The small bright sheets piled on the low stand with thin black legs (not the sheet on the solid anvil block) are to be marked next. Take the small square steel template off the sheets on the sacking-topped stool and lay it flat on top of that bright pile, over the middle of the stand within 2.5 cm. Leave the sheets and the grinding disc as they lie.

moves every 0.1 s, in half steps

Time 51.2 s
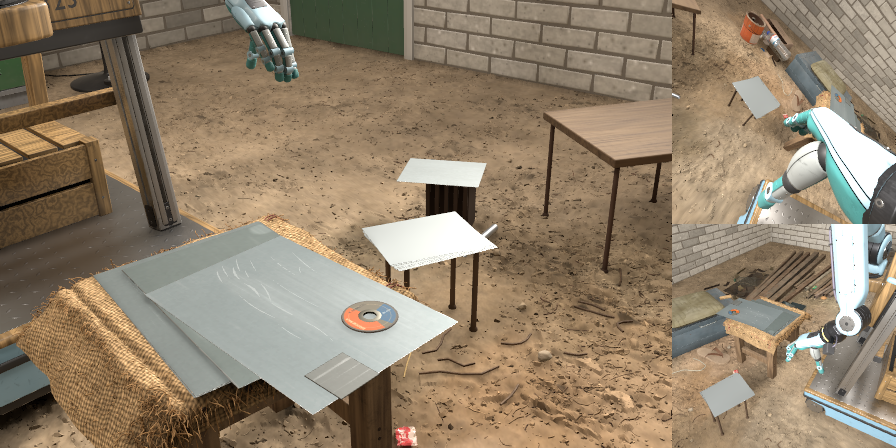C526 R466581588500600500567500426096t515488623i521606624m504606625r487607622l472604602e441445565

R498498500
Rm500498500
Ri498500500m500481499r500489501l500498501
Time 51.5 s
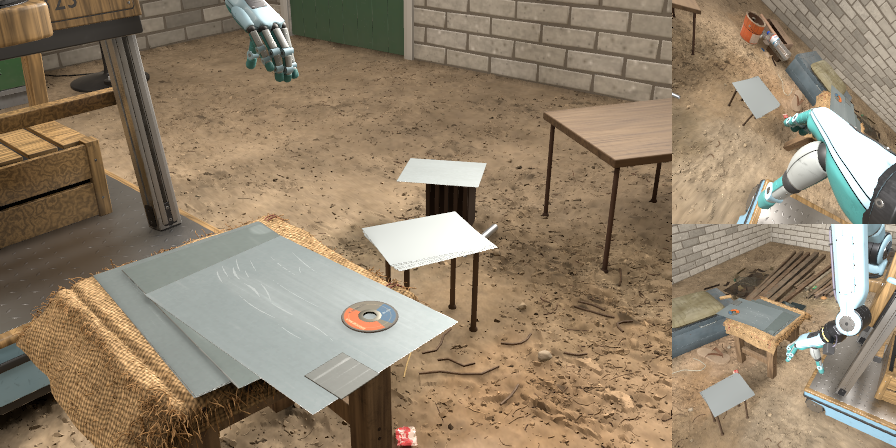C526 R466581588500600500567500426096t515488623i521606624m504606625r487607622l472604602e441444565

Ri496500500m500456485r500458494l502476507
R500498500i495500500m502446462r502437467l506446496
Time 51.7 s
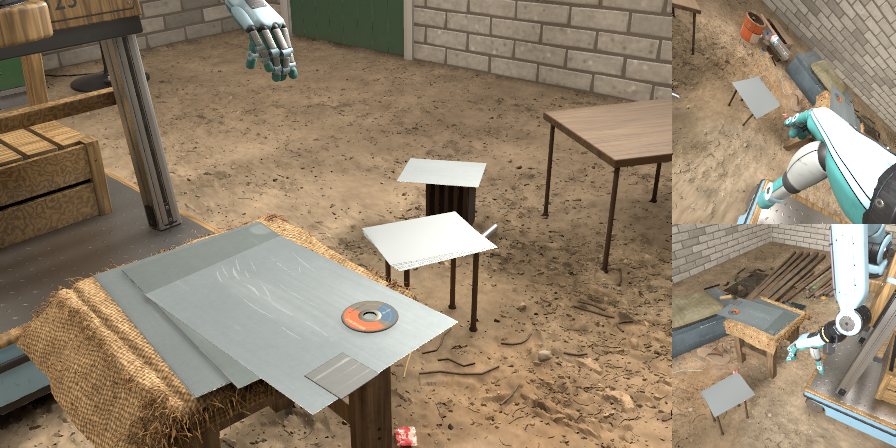C526 R466581588500600500567500426090t515488623i519605624m504582622r487588622l472596606e441444565

Rm502461457r503452448l507440467
Ri498500500m502484471l505464455
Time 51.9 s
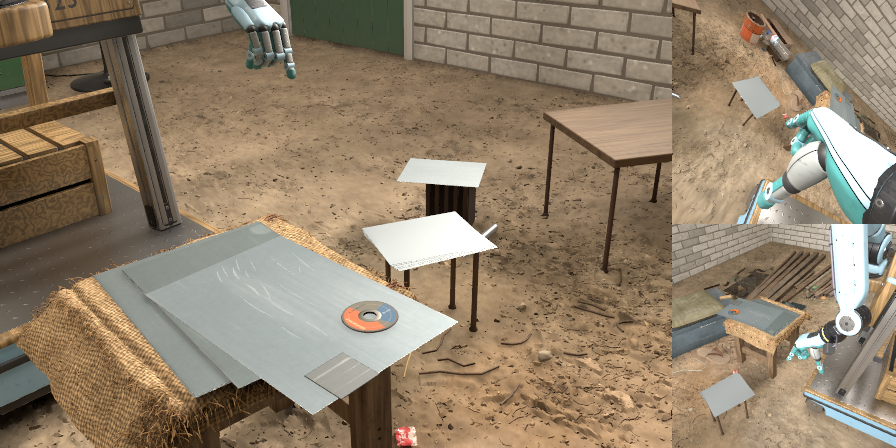C526 R466581588500600500567500426073t515488623i516604624m506547590r489542589l477547595e441444565

Rl501491467
Rm500499494l500501486
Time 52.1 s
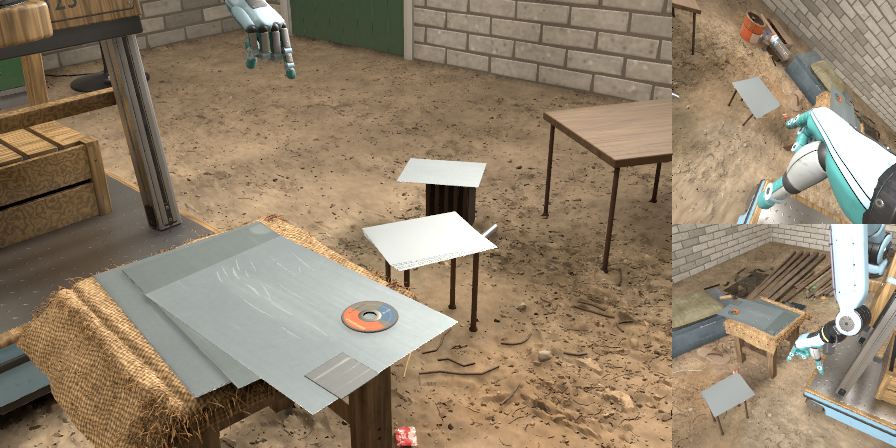C526 R466581588500600500567500426071t515488623i515605624m506543579r490540571l479538565e441444565

Ri500499500m500500495r500500495l500501495
R502500484500504498500t500503501i500496501l500501497
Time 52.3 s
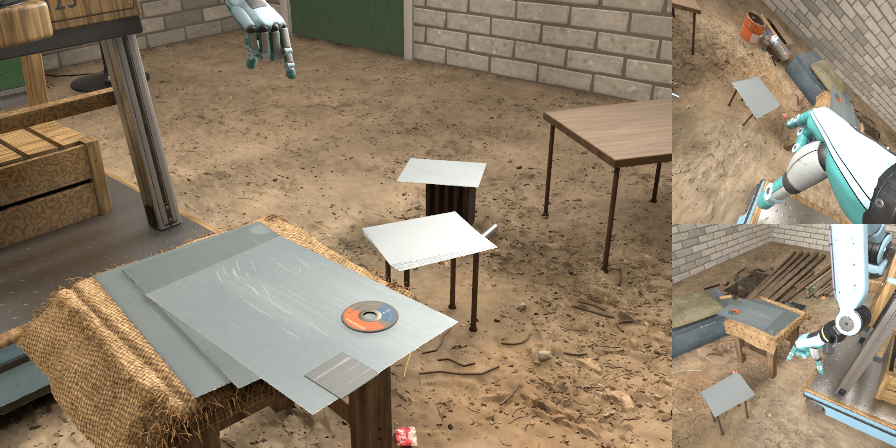C526 R467581588500600500567500426071t515488623i515605624m506543575r490540569l479539561e441444565

R505504458500510496500t500507501i500494501
R511508422500518494500t500510501i500492501
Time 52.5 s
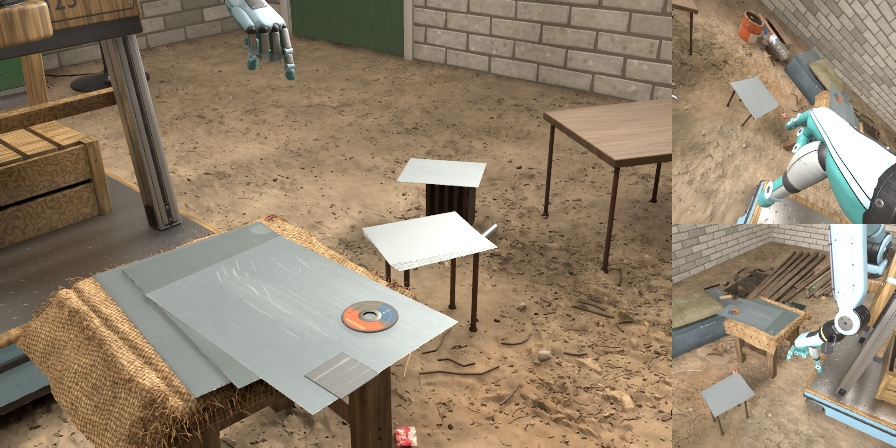C526 R467581586500600500566500425066t515491624i515601625m506543574r490540566l478539560e441444564

R514510390500526494500t500510500i500490500
R520512368500532492500t500509499i500490497
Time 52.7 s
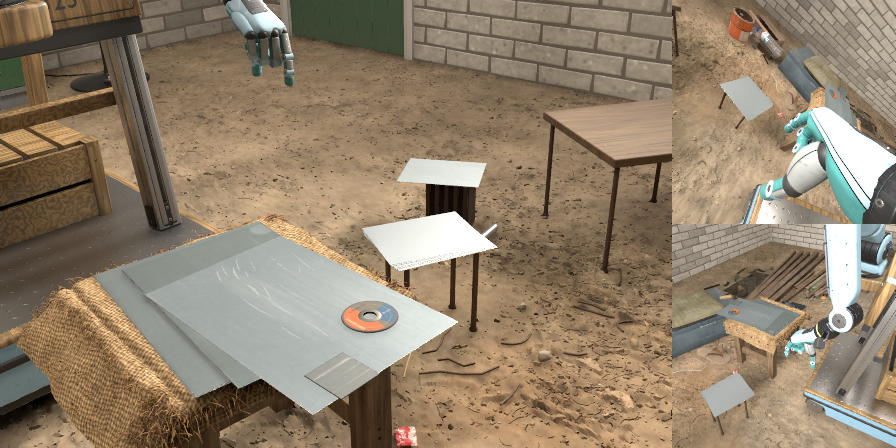C526 R468582579502600500561499421055t515498624i515594625m506543574r490540566l478539560e442444562

R522514356500536492500t500509494i500490491
R522514354500536490500t500507493
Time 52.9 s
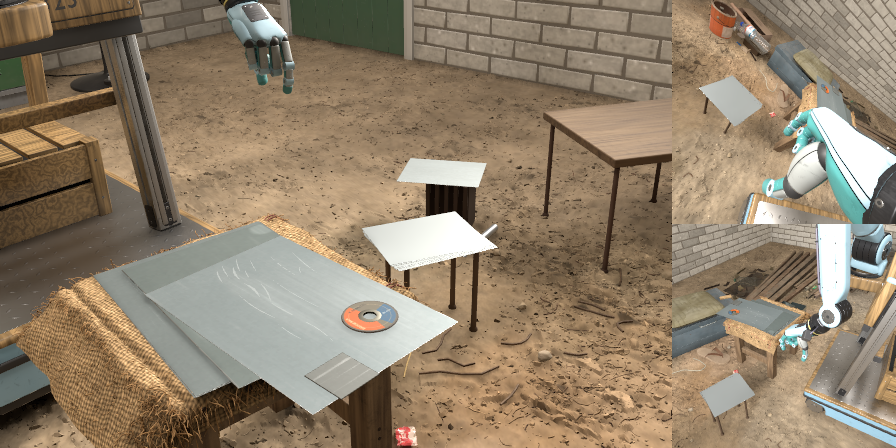C526 R470583568504600500553498416045t515505623i515586621m506543574r490540566l478539560e444444557

R520514352500536490500i500496492
R522514350500536490500t500503494
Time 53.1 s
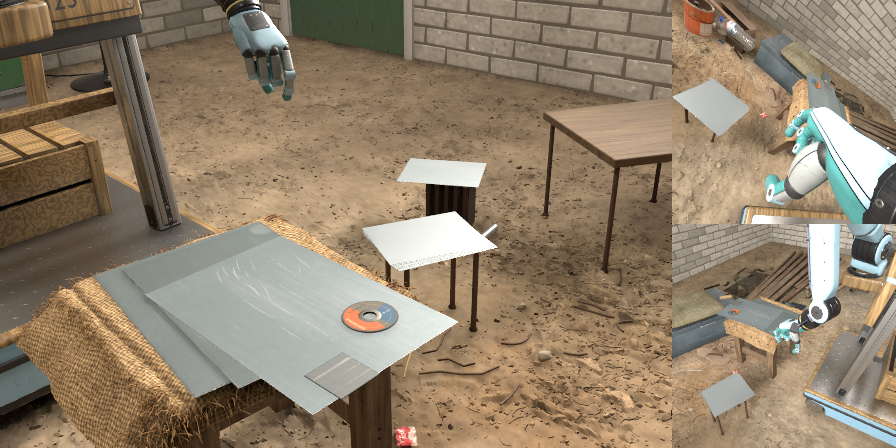C526 R472585556507600499545496411040t515508618i516583616m506543574r490540566l478539560e446444553

R522516350500536492500t500503498i500498500
R522516350500536492500t500508498i500494500m500500498r500501498l501500498e527510440
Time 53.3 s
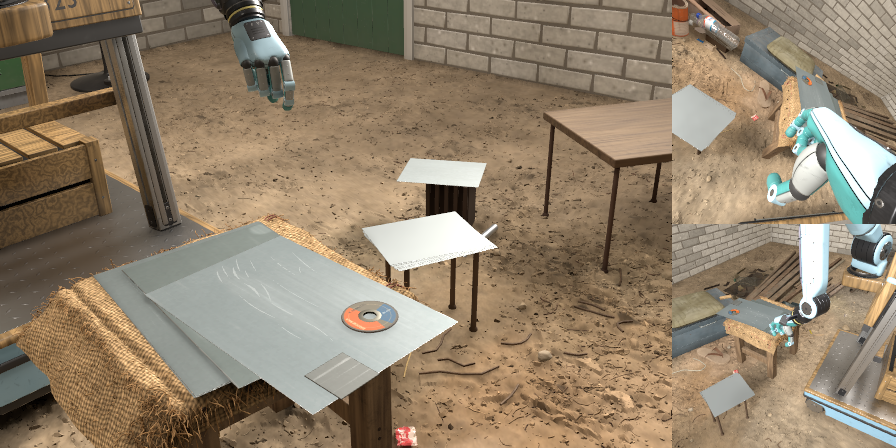C526 R474586544509600499536495407037t516510615i516582614m506543574r490540566l478539560e449444547

R520516352500536492500t500501499i500499499m500500501r500501500l501500500
R520514352498536490500t500503499i500497498m500500499r500500499l500500499
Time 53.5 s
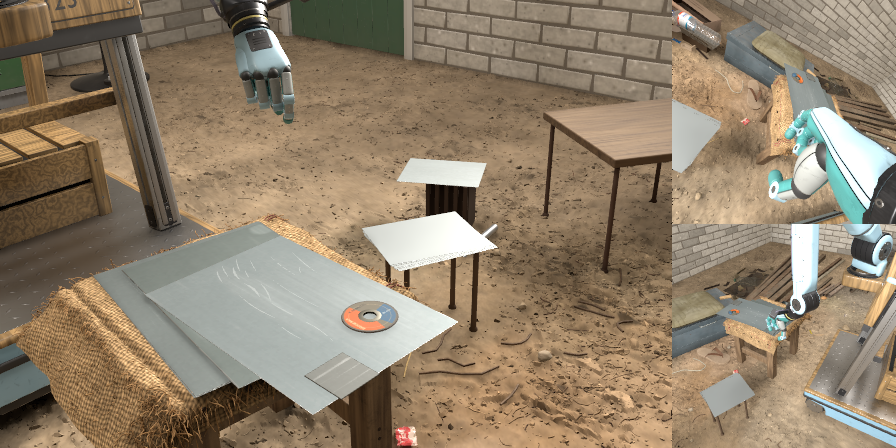C526 R475587535511599498529495404032t516514615i516579614m506543573r490540565l479539559e451445543

R522514352498536490500t500505499i500495498m500500497r500500497l500500498
R522514352498536490500t500498498i500503500m500500501r500500501l500500501
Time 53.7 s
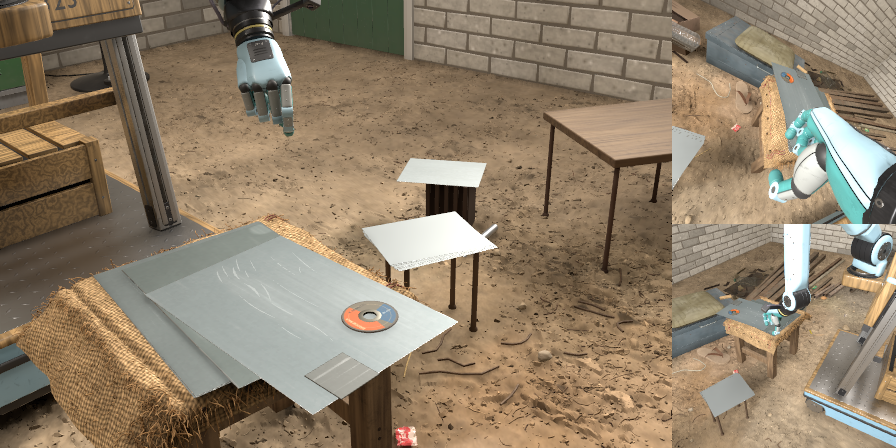C526 R477589520513599496516494402030t515515614i516577613m506543572r490540564l479539558e453446537

R522514352500536490500m500500502
R522514350500536490500
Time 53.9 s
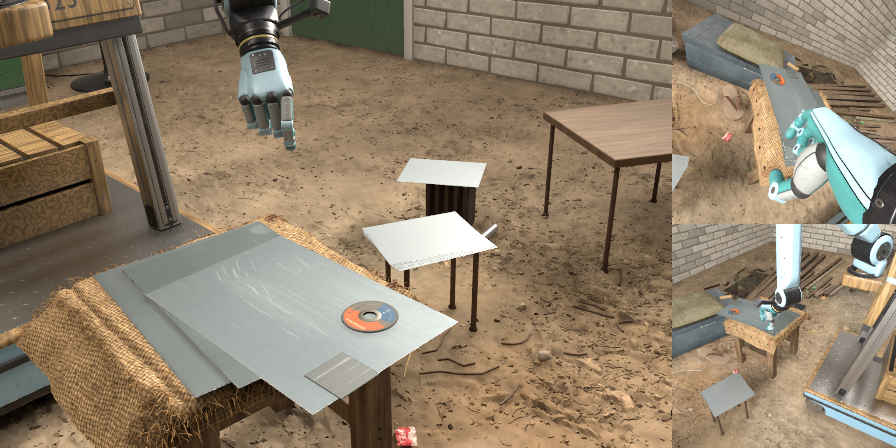C526 R480590508515599495506494400033t515513613i516580613m506543574r490540566l479539559e455448531

R522516352500536490500
R522516352500536490500
